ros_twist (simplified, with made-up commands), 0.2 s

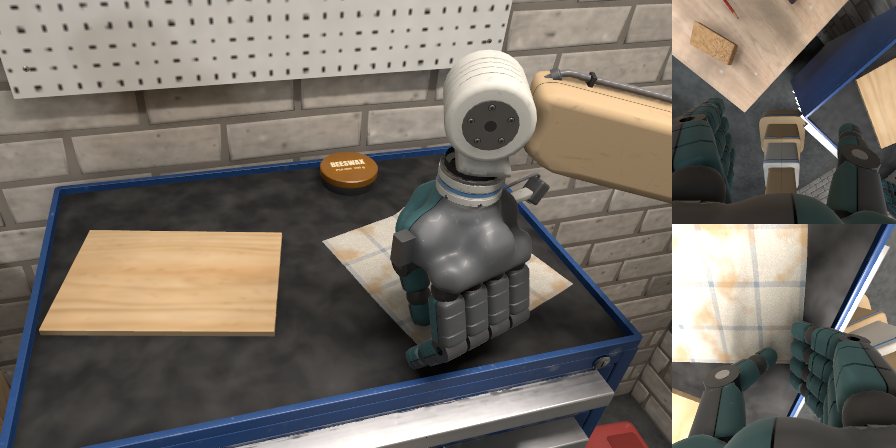R 334 -442 988, 1 -1 -100, -88 47 -2, 18, tips 0 -24 180, 43 20 183, 14 20 183, -14 20 183, -43 20 183. L 654 -26 1133, 0 0 -100, 0 -100 0, 156, tips 0 97 180, 43 -93 183, 14 -93 183, -14 -93 183, -43 -93 183. Camera 230 3 1456, 38 -70 -61, -87 -50 4

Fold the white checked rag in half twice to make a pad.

right_twist: {linear: {x: -0.001, y: 0.002, z: -0.011}, angular: {x: 0.00, y: 0.00, z: 0.00}}
right_gripper: {position: 0.019}
right_thumb: {thumb_x: 0.000, thumb_y: 0.000, thumb_z: 0.000}
right_index: {index_x: 0.000, index_y: 0.000, index_z: 0.000}
right_middle: {middle_x: 0.000, middle_y: 0.000, middle_z: 0.000}
right_ring: {ring_x: 0.000, ring_y: 0.000, ring_z: 0.000}
right_little: {little_x: 0.000, little_y: 0.000, little_z: 0.000}
left_twist: {linear: {x: -0.001, y: 0.001, z: 0.001}, angular: {x: 0.00, y: 0.00, z: 0.00}}
left_gripper: {position: 0.156}
left_thumb: {thumb_x: 0.000, thumb_y: 0.000, thumb_z: 0.000}
left_index: {index_x: 0.000, index_y: 0.000, index_z: 0.000}
left_middle: {middle_x: 0.000, middle_y: 0.000, middle_z: 0.000}
left_ring: {ring_x: 0.000, ring_y: 0.000, ring_z: 0.000}
left_little: {little_x: 0.000, little_y: 0.000, little_z: 0.000}
